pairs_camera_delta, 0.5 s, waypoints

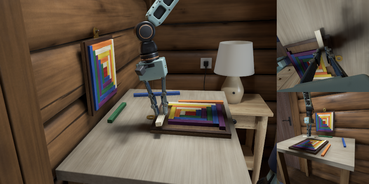R 81 62 876, 22 94 25, -95 14 29, 19. Base. Camera 403, -5 -95 -30

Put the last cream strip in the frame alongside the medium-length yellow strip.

position x=+21 y=-18 z=+73 rotation rx=-1.2 ry=+1.7 rz=-4.9 grip=-5 | base forward=+0 left=+0 turn_left=+0.0
